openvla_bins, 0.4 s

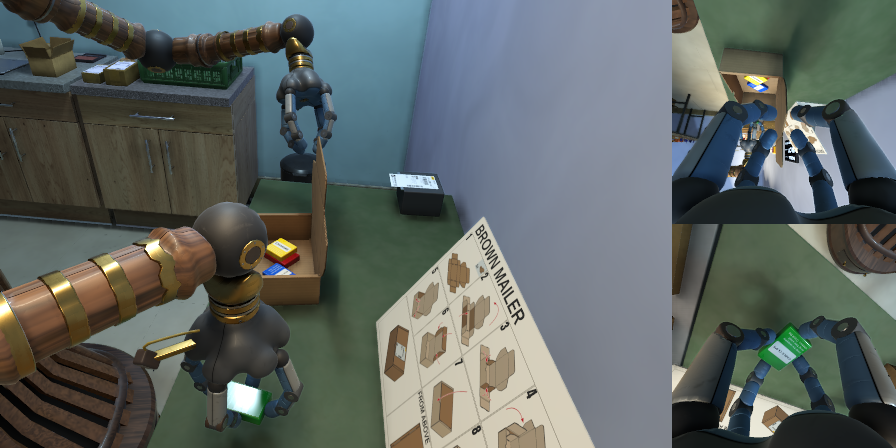R -134 251 647, -6 83 55, 27 -52 81, 42, tips 0 -30 179, 42 0 178, 0 31 178, -43 0 178. L -62 -188 1059, 12 99 -12, 53 5 85, 36, tips 0 28 179, 27 0 179, 0 -28 179, -28 0 179. Base. Camera 1453, 6 -83 -55

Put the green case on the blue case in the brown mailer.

132 77 153 126 141 136 35 128 128 128 128 128 128 128 128 128 128 128 128 128 128 128 128 128 128 47 128 128 128 128 128 128 128 128 128 128 128 128 128 128 128
